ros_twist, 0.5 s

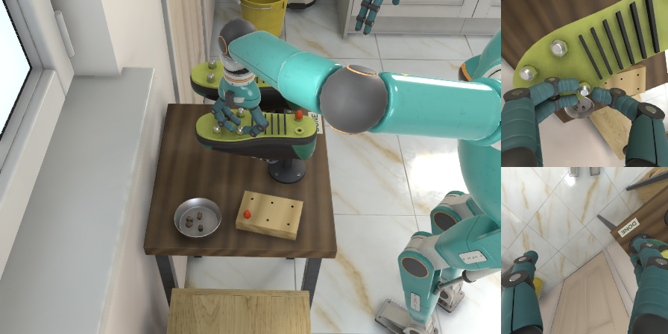R 420 -16 260, 0 0 -100, 0 100 0, 126, tips 0 -75 146, 12 74 147, -12 74 147. L 476 425 166, 0 0 -100, -99 -15 0, 15, tips 0 17 130, 12 -15 131, -12 -16 131. Base. Camera -38 994 971, 41 -48 -77, -76 -65 1

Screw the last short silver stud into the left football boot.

right_twist: {linear: {x: 0.000, y: 0.000, z: 0.000}, angular: {x: 0.00, y: 0.00, z: 0.00}}
right_gripper: {position: 0.126}
right_thumb: {thumb_x: 0.000, thumb_y: 0.000, thumb_z: 0.000}
right_index: {index_x: 0.000, index_y: 0.000, index_z: 0.000}
right_middle: {middle_x: 0.000, middle_y: 0.000, middle_z: 0.000}
left_twist: {linear: {x: 0.001, y: -0.001, z: 0.002}, angular: {x: 0.00, y: 0.00, z: 2.01}}
left_gripper: {position: 0.014}
left_thumb: {thumb_x: 0.000, thumb_y: 0.000, thumb_z: 0.000}
left_index: {index_x: 0.000, index_y: 0.000, index_z: -0.002}
left_middle: {middle_x: 0.000, middle_y: 0.001, middle_z: -0.002}
cmd_vel: {linear: {x: 0.000, y: 0.000}, angular: {z: 0.000}}
